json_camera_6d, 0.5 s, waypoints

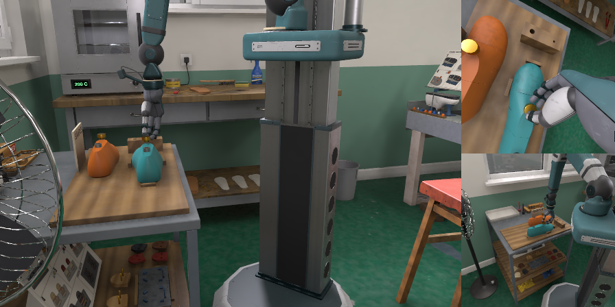R -252 -60 1124, -12 93 -34, 18 36 92, 17, tips 16 30 125, 24 62 126, 6 62 125. Base. Camera 369, -1 -96 -28
{"arm": {"position": [-0.252, -0.060, 1.124], "rotation": [-0.976, -0.046, 0.212, 0.182, 0.359, 0.915], "gripper": 0.017, "thumb": [0.016, 0.030, 0.125], "index": [0.024, 0.062, 0.126], "middle": [0.006, 0.062, 0.125]}, "base": [0.000, 0.000, 0.000]}

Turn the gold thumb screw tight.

{"arm": {"position": [-0.263, -0.059, 1.119], "rotation": [-0.592, 0.228, -0.773, -0.639, 0.453, 0.622], "gripper": 0.019, "thumb": [0.016, 0.029, 0.125], "index": [0.024, 0.063, 0.126], "middle": [0.006, 0.063, 0.125]}, "base": [0.000, 0.000, 0.000]}
